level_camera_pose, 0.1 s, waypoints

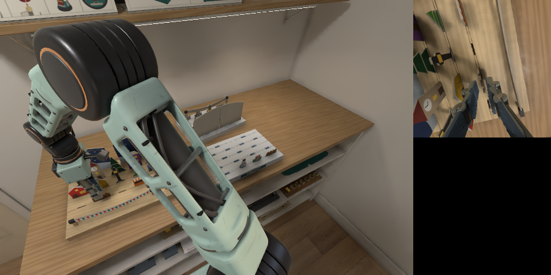R -374 562 339, 0 100 0, 45 0 -89, 18. Base. Head -27 43. Camera 636, 0 68 73, 100 0 0
R407641335500600500545500411018 B500500500 E500500

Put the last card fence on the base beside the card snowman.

R407646335500600500546500411018 E501500
